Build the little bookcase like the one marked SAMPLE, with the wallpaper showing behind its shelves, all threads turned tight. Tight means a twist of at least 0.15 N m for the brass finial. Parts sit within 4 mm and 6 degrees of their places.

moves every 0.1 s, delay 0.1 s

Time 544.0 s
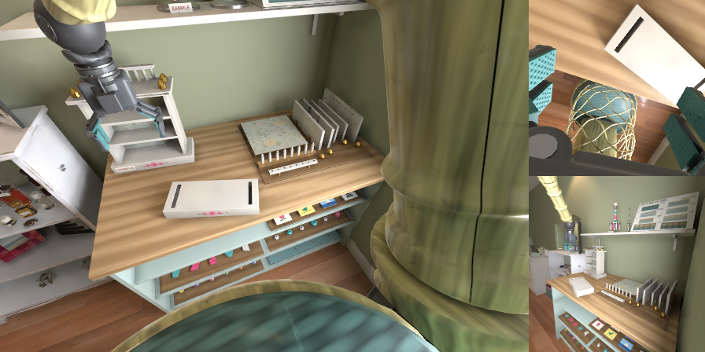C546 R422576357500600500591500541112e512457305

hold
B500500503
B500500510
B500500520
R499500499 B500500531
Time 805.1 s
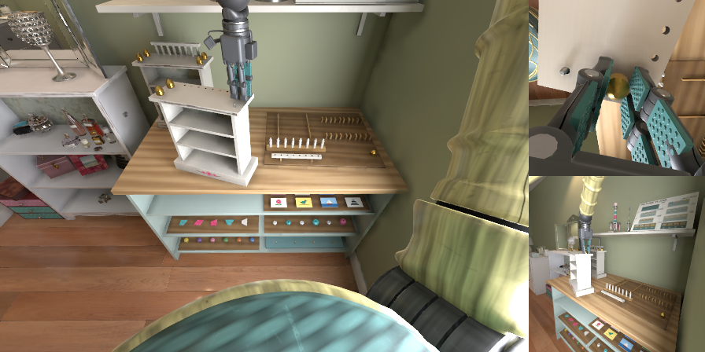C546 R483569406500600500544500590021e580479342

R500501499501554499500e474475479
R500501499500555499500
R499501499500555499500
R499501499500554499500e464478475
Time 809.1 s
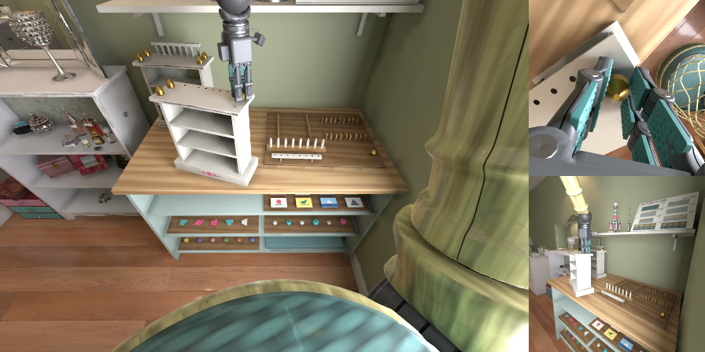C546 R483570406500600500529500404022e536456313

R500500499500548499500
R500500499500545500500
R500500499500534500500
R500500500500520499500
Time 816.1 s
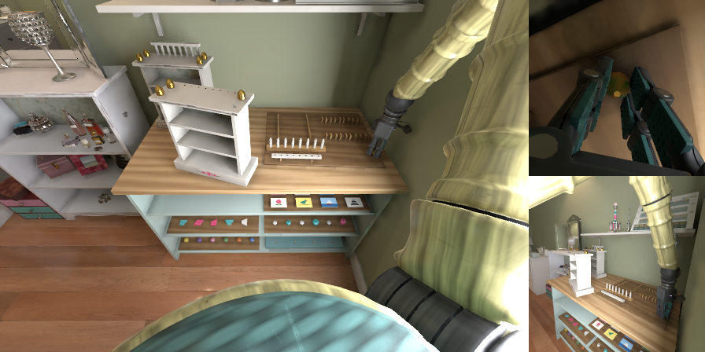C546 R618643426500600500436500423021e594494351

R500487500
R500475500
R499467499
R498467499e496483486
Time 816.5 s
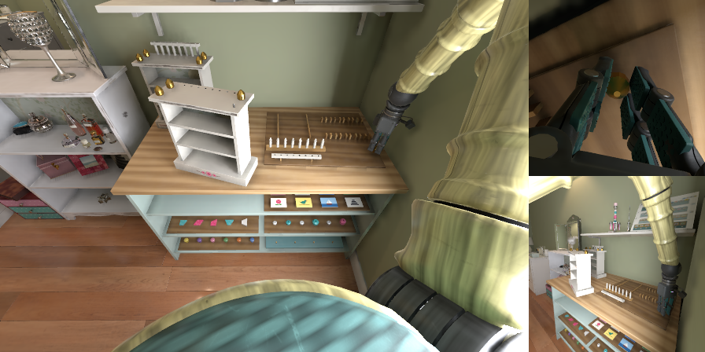C546 R617637426500600500436500423021e593491348

R495475500e496487489
R491486501e493492495
R479492503e486493500
R466491506e478492502
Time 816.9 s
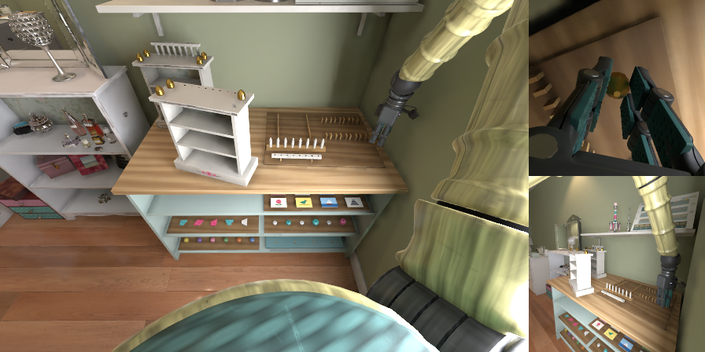C546 R615628426500600500436500423021e590485344

R456488506e471490502
R450486505e469489501
R448483506e468488499
R449481506e468488497
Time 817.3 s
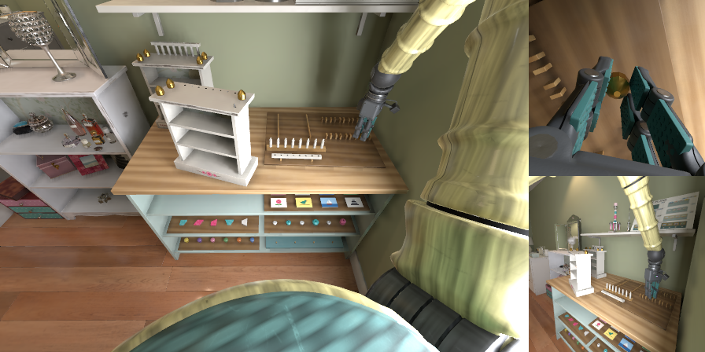C546 R595623429501600500436500423021e579481345

R450480504e469487494
R450477503e470487492
R451475502e471487490
R453474501e471487489
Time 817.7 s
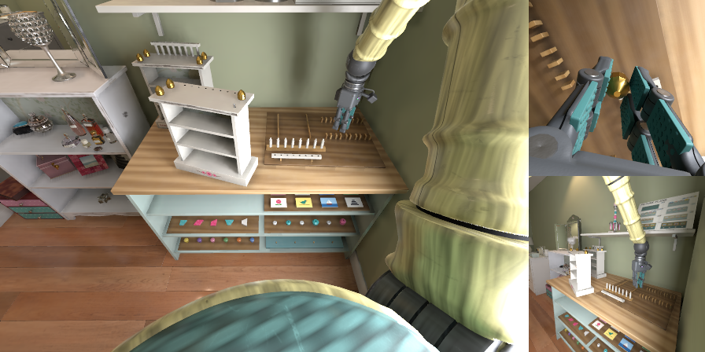C546 R573613431500600500436500423021e564476343

R454473500e472487487
R454471499e474487486
R455469498500499500500e475487484
R456469496499498500500e478488484
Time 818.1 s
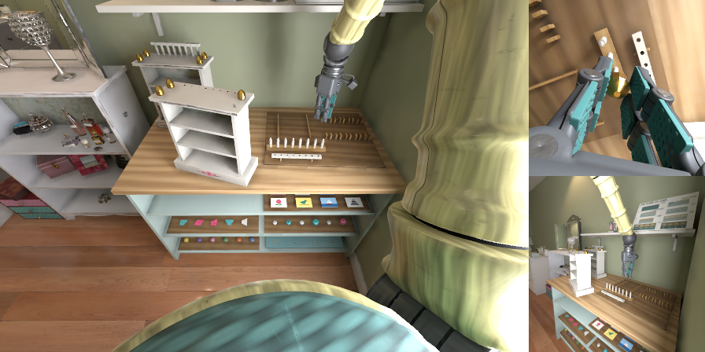C546 R553601431500600500436500423021e551470337

R457468494497495501500
R458467493495490503500
R459468491493485504500
R460467490491481504500
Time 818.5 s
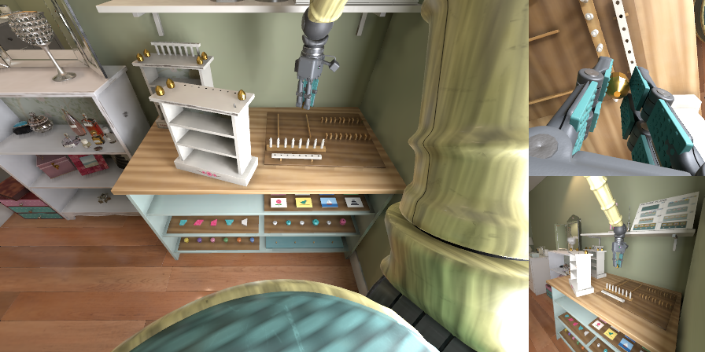C546 R535588429499600495445495417021e544465331

R461467488491480505500e509498497
R461466486493480506500e511497496
R462466483495479506500e509495493
R461467481497479505500e506494490
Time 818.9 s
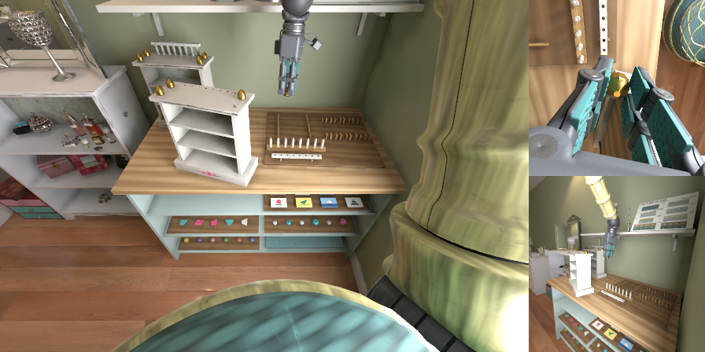C546 R517573423495598483473483405021e545464328

R461469479499479505500e504492487
R462471476501479504500e502490483
R462473473503480503500e501488479
R462477469505480503500
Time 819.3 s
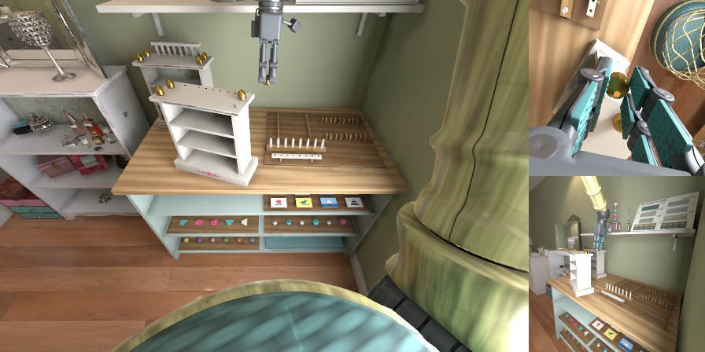C546 R500560414495598482504482402021e546460322

R462484466507479502500
R464491465509479501500
R469503468509481500500e494490475
R476512473508484499500e495493482
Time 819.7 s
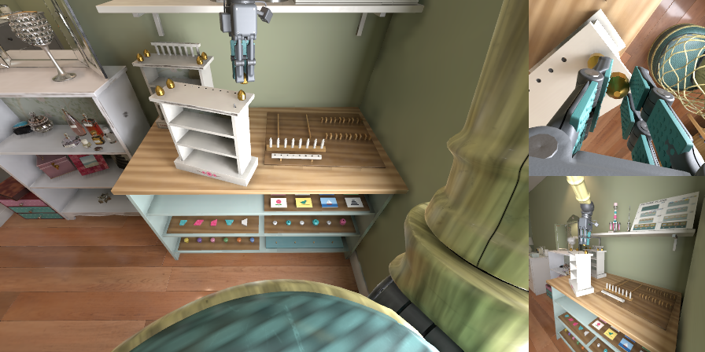C546 R484555400498600492535494406021e544454310

R485516483505489499500e496497491
R493514492503489499500e500500499
R498509497502474500500e518504512
R500503499501456501500e536509523
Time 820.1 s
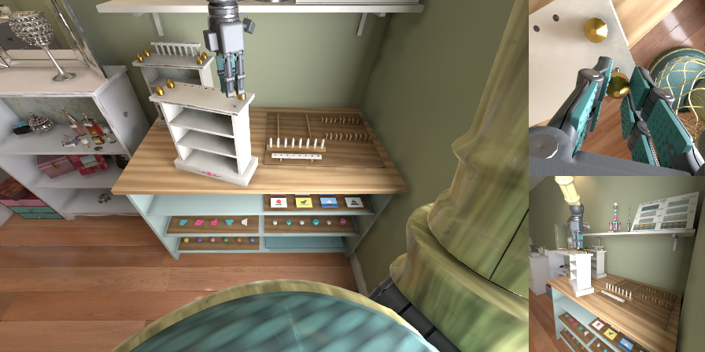C546 R478561393501600500555499416021e543452305

R501499501500448501500
R501499501499448500500e541517531
R499499500500448500500
R499500500500447500500e537521530
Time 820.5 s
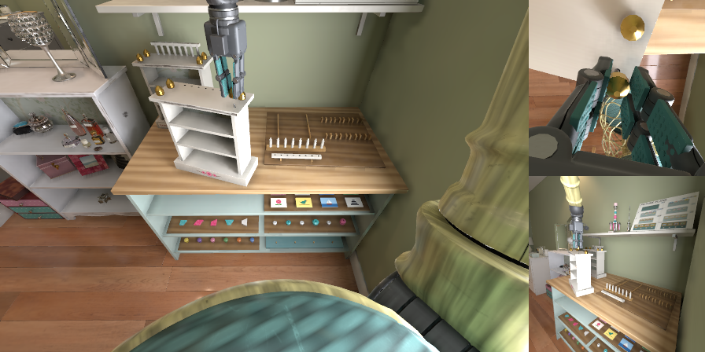C546 R479561393500600500597500478021e559457316

R500499499500446500500
R500499500500446500500e531525529
R500499500500447500500
R500500500500448500500e525526527
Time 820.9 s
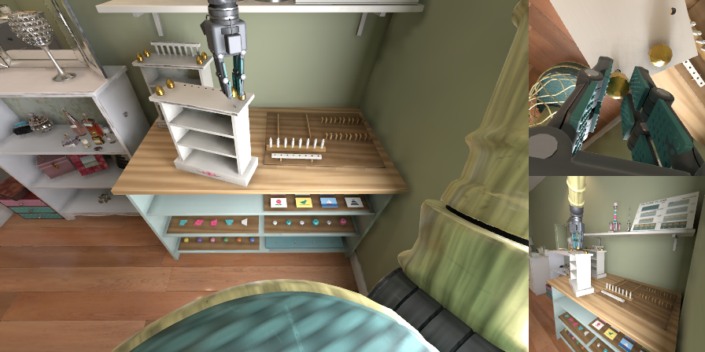C546 R478561393500600500583500556021e574467328

R500500500500447500500
R499500500500446500500
R499500499500447500500e517526523
R499499499500447500500
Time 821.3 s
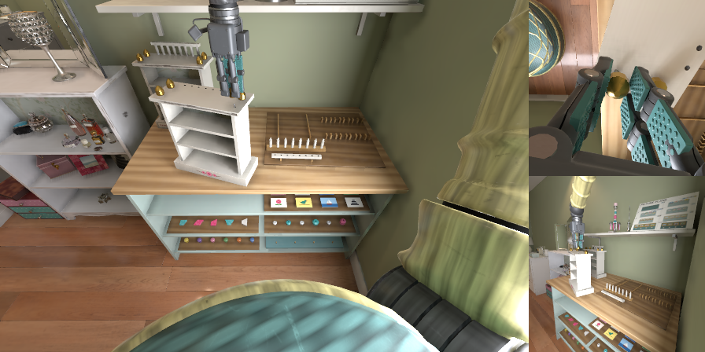C546 R478561393500600500517500598021e583478339

R500500500500447500500e513525520
R500500500500447499500
R500500500500447499500e509523518
R499499499500447500500
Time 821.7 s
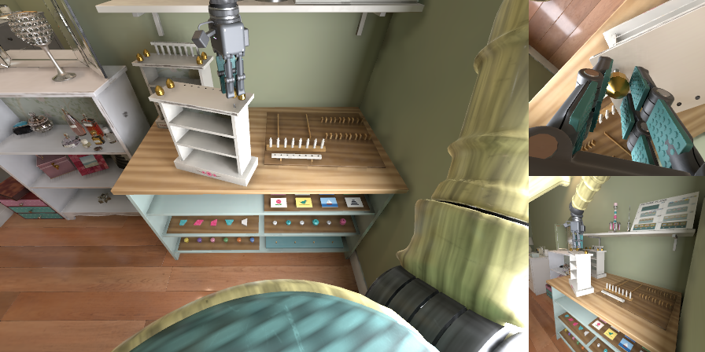C546 R478561393500600500441500581021e589488348

R500500500500447500500
R500500500500447500500e506522515
R499499499500447500500
R500500500500450500500
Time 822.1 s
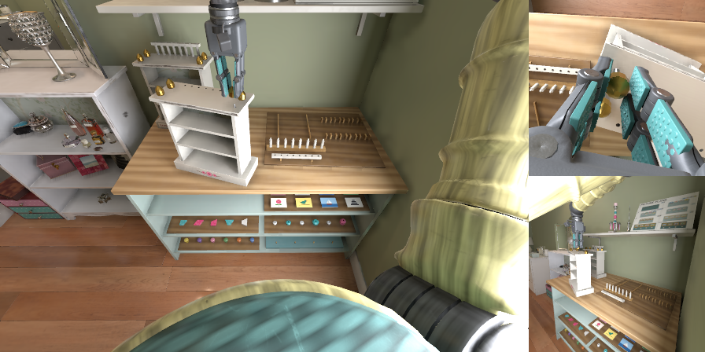C546 R478561393500600500401500514021e593498355

R500500499500469500500
R499500499500489500500
Re499503502
hold
